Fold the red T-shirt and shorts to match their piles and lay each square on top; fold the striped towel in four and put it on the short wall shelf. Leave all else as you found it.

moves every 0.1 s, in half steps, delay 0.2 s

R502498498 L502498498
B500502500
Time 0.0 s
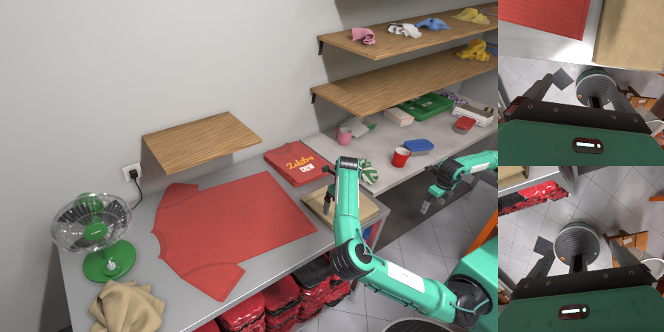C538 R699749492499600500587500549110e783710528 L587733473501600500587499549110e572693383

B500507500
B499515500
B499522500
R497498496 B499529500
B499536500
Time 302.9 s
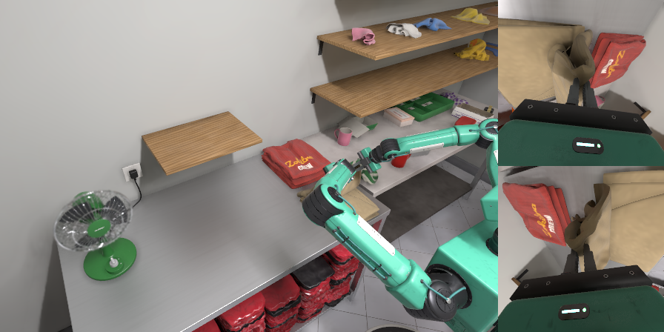C538 R622738542446578532544558432011e739666512 L588739520493578562456442569008e551666408

R524520464509502505500e524520510 L522520462507500505500
R524522464509500505500e525532514 L521522464507500505500
R523524466507500505500 L521524464507500505500
R523526466507500505500 L521526464507500505500
R523526466509500505500 L521528464507500505500
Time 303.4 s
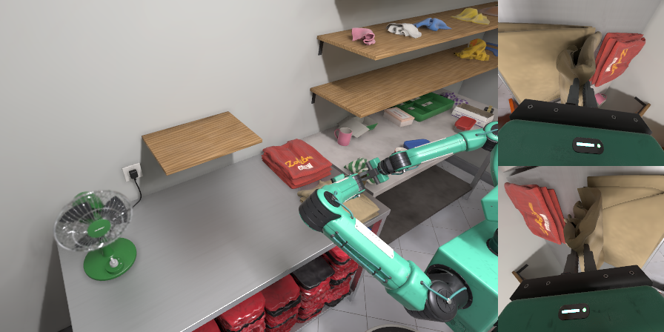C538 R628743533444574537542564435011e746670514 L593744511490574567459436565008e549666405

R523528466509500505500 L519530465507498505500
R521528468507502505500 L519530467507498505500
R520530470507502503500 L517530469507500505500e491524510
R518532473507500503500 L516532471507500503500e494524513
R518532475505500503500 L516532471507500503500
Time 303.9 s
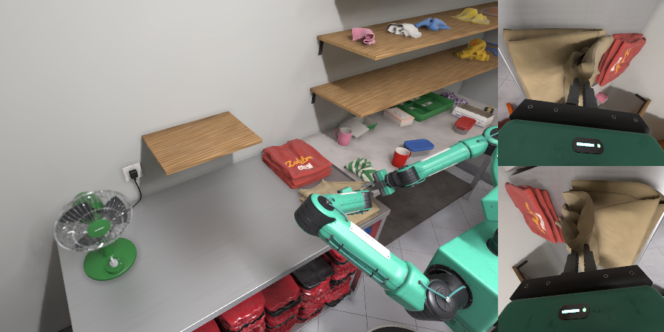C538 R633752524440569542538570440011e750678517 L599753502487569571462430560008e546673406

R518532475505500503500 L516532473505500505500
R517532477507500503500 L514534475505500505500
R515532479507500503500e500534510 L513532478505500503500
R513530482505500503500e497528509 L511530480504500501500e492544511
R512526484e497528509 L509526480505500503500e485554507
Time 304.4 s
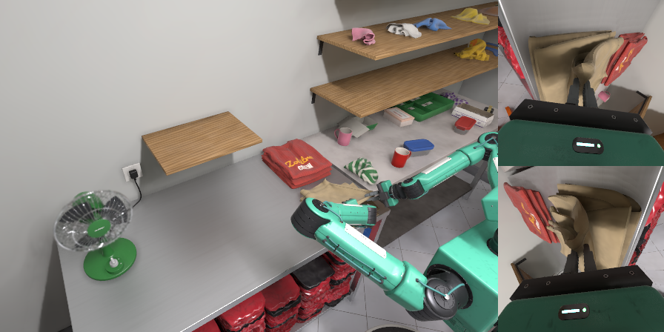C538 R637760519438565544537574443011e752685519 L602761497485565574464426557008e545679409

R510524484502502502500e504542510 L507524483e487550506
R510524486504502501500e508554511 L508524485502500502500e493536507
R510522488505500503500e508548509 L508522487504500501500e500526510
R507512493e503526504 L505514491e504516510
Le501508504
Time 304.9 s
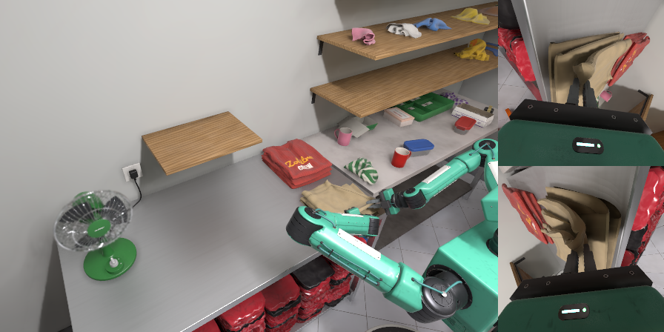C538 R639767515437562547535576445011e753695522 L605768493484563576465424555008e542690411

hold
hold
hold
R504502497 L501500496500498502500
R505504493502502500500 L503504491
R505504493504502501500 L503506491502500502500
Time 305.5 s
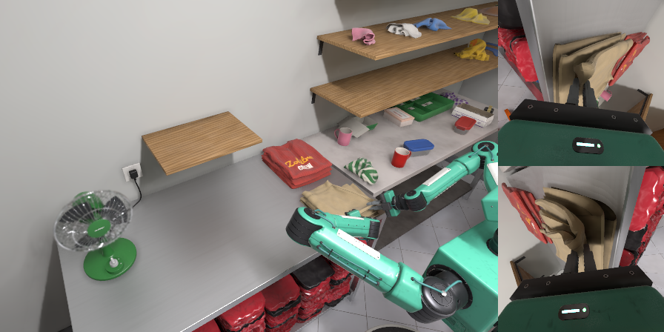C538 R640768515436562547535577446011e753698522 L605769493484562577465423554008e542691412

R505502493 L503504491502500502500
R505502495 L503502491
hold
hold
R502498498
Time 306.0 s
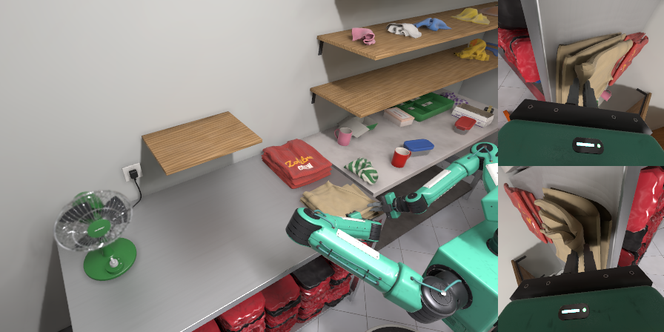C538 R640770513436560548534578447011e753700522 L606770491483560578466422553008e542693413

R502498498500500500507
R502498500 L498498498
R500496502500500500510 L498498500500500502510
R498494502500500498504 L498496500500500502508
R498494500 L498496500500500500511
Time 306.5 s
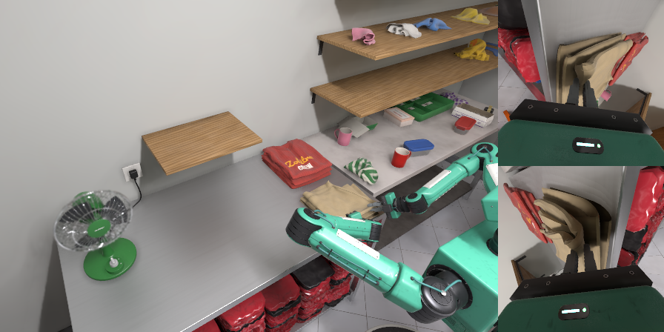C538 R641770514436560548534578447022e754700522 L606770491483560578466422553013e542693413

R500494498 L498494500
R500494498500500500510
R503494493 L505496493
R508496487 L510496486
R513496480 L513494480
